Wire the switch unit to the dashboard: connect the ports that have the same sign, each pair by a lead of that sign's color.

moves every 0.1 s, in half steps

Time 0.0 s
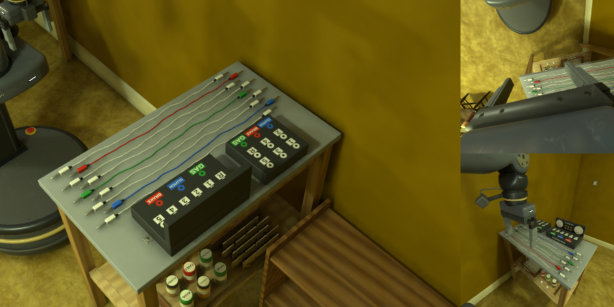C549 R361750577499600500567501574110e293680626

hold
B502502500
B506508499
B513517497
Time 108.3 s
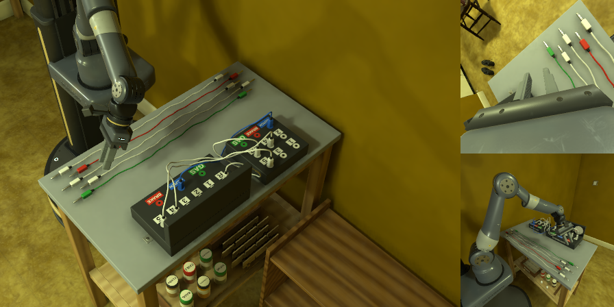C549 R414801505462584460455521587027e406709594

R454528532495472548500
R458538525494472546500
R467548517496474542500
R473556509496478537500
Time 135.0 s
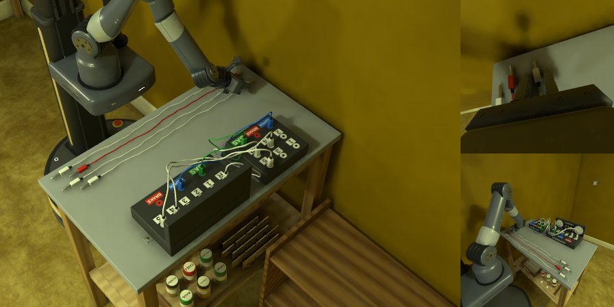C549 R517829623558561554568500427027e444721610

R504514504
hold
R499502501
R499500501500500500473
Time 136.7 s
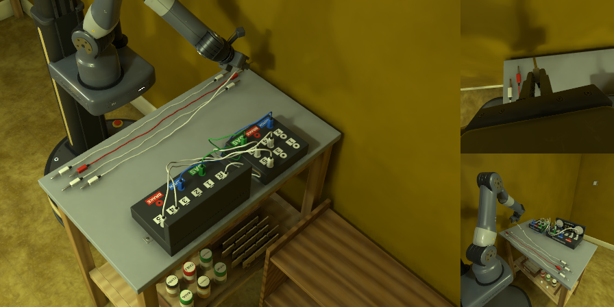C549 R516804617548576545578487439013e428708617

R502438458466478504500
R506448448466478504500
R512456442464480506500
R517468436466480507500
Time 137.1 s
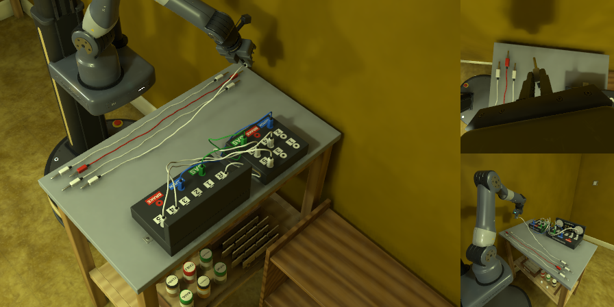C549 R518794606538587531587477457013e425707619

R520476430464478506500
R524484420462476506500
R527492415459476506500
R532498408457474507500
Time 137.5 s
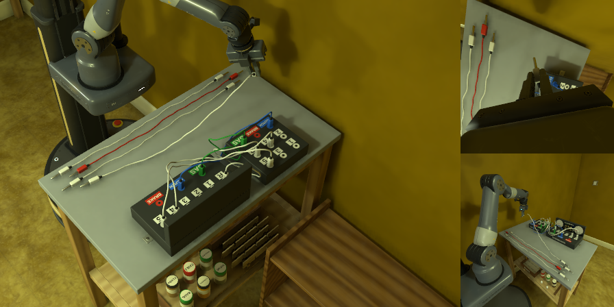C549 R524791588530595510594472482013e431710616

R533500404454472507500
R535500399452470507500
R533500401452472507500
R533500401452472507500
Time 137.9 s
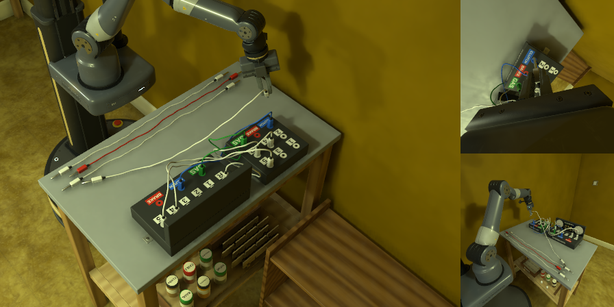C549 R531791569525596486597476508013e440717611

R535500399452470507500
R533500401452470507500
R533502404453472505500
R530508412460476504500
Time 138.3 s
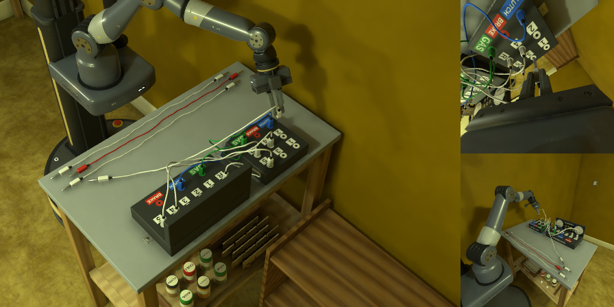C549 R539792545526586457592491538013e448725607

R524518426469482504500
R519534441477486502500
R513548458484490501500
R507552475492494500500
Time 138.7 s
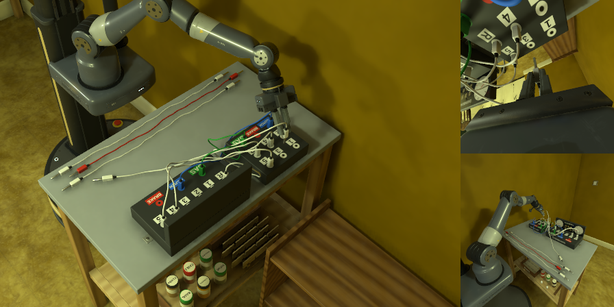C549 R544800533529580447588500547013e453732603

R502548490
R497538497
R497526500
hold
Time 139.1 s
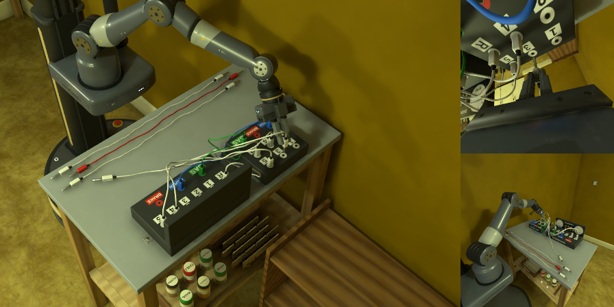C549 R544808533529579446588500548013e455735601

hold
hold
R497498500
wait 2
R496504498
R496510498
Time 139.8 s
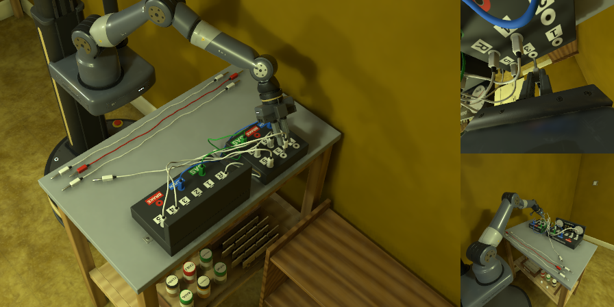C549 R544809532529579446588500548013e455736601

R496512498
R497508500
R499510499
R499512499
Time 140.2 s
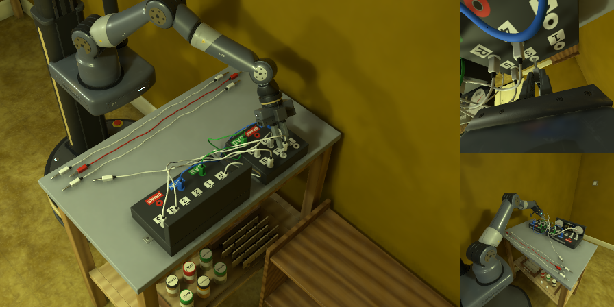C549 R544812532529579447588500548013e455737601

R497508500
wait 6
R497496500
hold
hold
hold
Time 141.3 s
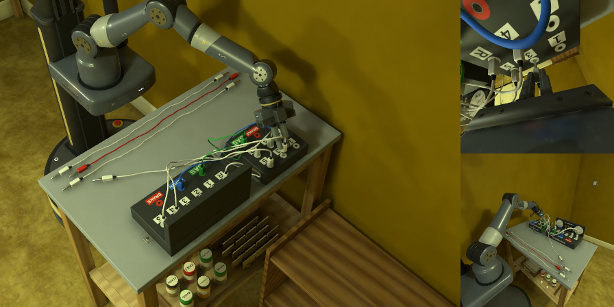C549 R544812532529579447588500548013e455737600

R497508500
R497518500
R497522500
R497526500
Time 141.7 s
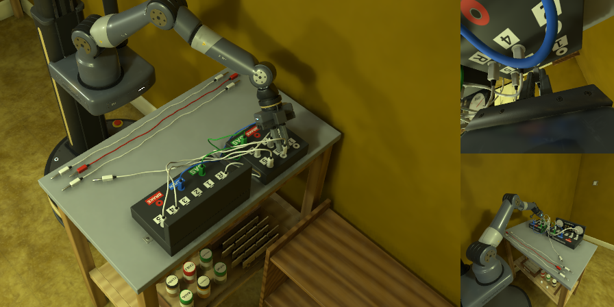C549 R544815532529579446588500548013e456738600

R496528498
R496536498
R496542498501502501500
R496542498
